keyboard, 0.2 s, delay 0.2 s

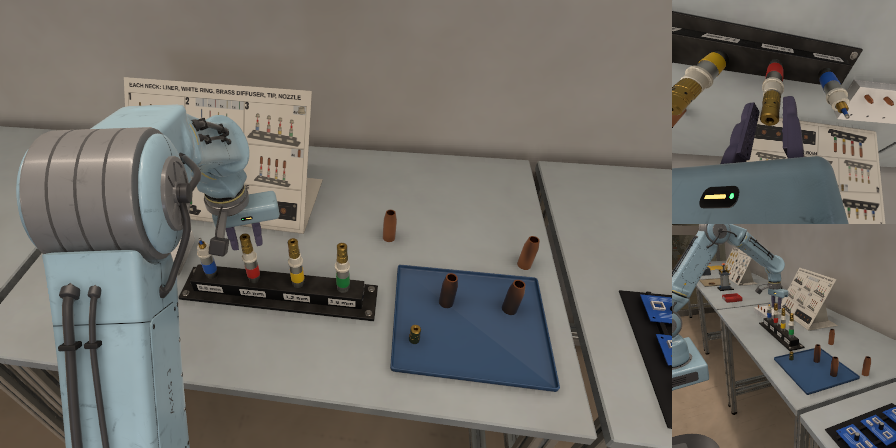R -187 574 547, 0 100 -1, -97 0 -23, 30. Base. Camera 717, -2 70 71, 100 3 0

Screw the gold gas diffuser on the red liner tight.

> d4 s5 q24
